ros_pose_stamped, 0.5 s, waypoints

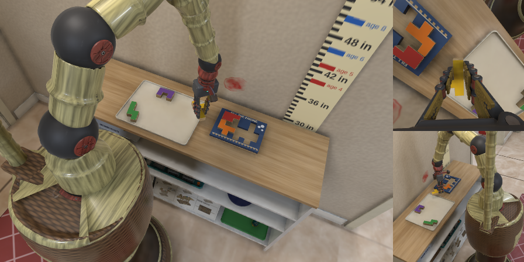R 563 -149 91, -1 1 -100, -74 68 2, 24. Base. Camera -177 -385 1010, 56 18 -81, 41 -91 8
pose: {position: {x: 0.5630, y: -0.1493, z: 0.0908}, orientation: {x: 0.402, y: -0.916, z: -0.008, w: 0.002}}
gripper: {position: 0.0244}
base: {forward: 0.0000, left: 0.0000, turn_left: 0.000}

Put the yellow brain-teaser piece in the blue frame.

pose: {position: {x: 0.5993, y: -0.3039, z: 0.0896}, orientation: {x: 0.670, y: -0.742, z: -0.004, w: 0.000}}
gripper: {position: 0.0158}
base: {forward: -0.0001, left: -0.0001, turn_left: 0.000}
